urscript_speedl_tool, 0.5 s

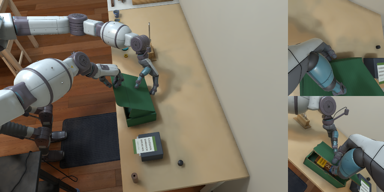R -184 845 631, 3 100 -1, 92 -2 38, 7, tips 22 44 153, 30 72 154, 6 72 154. L -20 965 683, -34 48 -81, -74 -67 -9, 96, tips 21 0 154, 30 -116 155, 6 -116 155. Base. Camera 1079, -2 84 55, 100 3 0

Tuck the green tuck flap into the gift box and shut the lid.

speedl(in_tool([0.010, -0.071, 0.147, -0.43, 0.00, 0.00]), a=5) # right
rq_move(239) # right
set_thumb([0.000, 0.000, 0.000]) # right
set_index([-0.002, 0.000, 0.002]) # right
set_middle([0.000, 0.000, 0.000]) # right
speedl(in_tool([-0.001, 0.003, 0.000, -0.04, 0.02, -0.05]), a=5) # left
rq_move(48) # left
set_thumb([0.003, -0.001, 0.000]) # left
set_index([0.000, 0.000, 0.000]) # left
set_middle([0.000, 0.000, 0.000]) # left
set_base([0.000, 0.000, 0.000])
